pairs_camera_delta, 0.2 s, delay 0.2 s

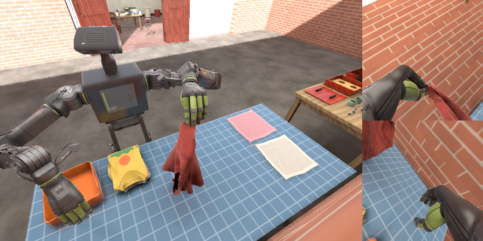R -336 295 568, 0 73 68, 76 44 -48, 45, tips 15 17 124, 21 77 126, 4 77 125, -13 77 121, -28 79 109. L 26 3 518, 5 100 -7, -5 7 100, 0, tips 14 -38 126, 21 -52 126, 4 -53 126, -12 -47 122, -27 -49 109. Base. Camera 1607, 0 -74 -68

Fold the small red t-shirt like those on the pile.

R: grip=-1 thumb thumb_x=+0 thumb_y=+0 thumb_z=+0 index index_x=+0 index_y=+0 index_z=+0 middle middle_x=+0 middle_y=+0 middle_z=+0 ring ring_x=+0 ring_y=+0 ring_z=+0 little little_x=+0 little_y=+0 little_z=+0 | L: position x=+14 y=-52 z=-23 rotation rx=-5.8 ry=+3.2 rz=+2.6 grip=+1 thumb thumb_x=+5 thumb_y=-37 thumb_z=-18 index index_x=-2 index_y=+21 index_z=-9 middle middle_x=+1 middle_y=+10 middle_z=-5 ring ring_x=+0 ring_y=+0 ring_z=+0 little little_x=+0 little_y=+0 little_z=+0
